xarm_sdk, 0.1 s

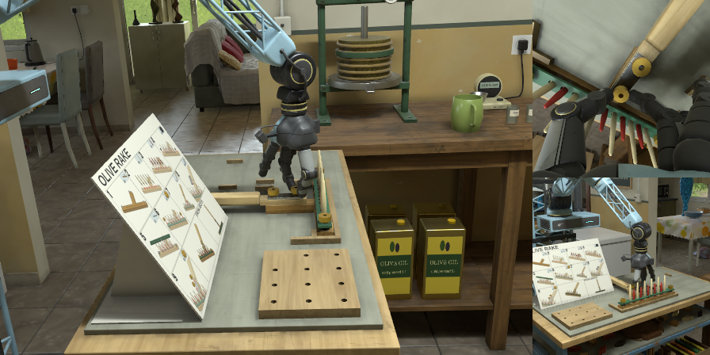R 819 48 77, 0 0 -100, -51 86 0, 22, tips 0 -24 175, 30 116 164, 0 21 177, -30 115 164. Base. Camera 835 -1228 565, -6 94 -34, 100 5 -5
arm.set_servo_cartesian([818.5, 48.4, 77.1, 180.0, 0.0, -149.3])
arm.set_gripper_position(120)
arm.move_thumb(0.0, -24.0, 174.9)
arm.move_index(30.3, 116.2, 163.9)
arm.move_middle(0.0, 20.9, 177.0)
arm.move_ring(-30.3, 115.0, 164.4)
base.move(0.0, 0.0, 0.0)

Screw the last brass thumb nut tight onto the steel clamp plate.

arm.set_servo_cartesian([819.2, 48.9, 76.8, 179.9, 0.0, -172.8])
arm.set_gripper_position(38)
arm.move_thumb(0.0, -21.1, 173.9)
arm.move_index(30.3, 115.4, 164.2)
arm.move_middle(0.0, 15.8, 175.5)
arm.move_ring(-30.3, 113.0, 165.5)
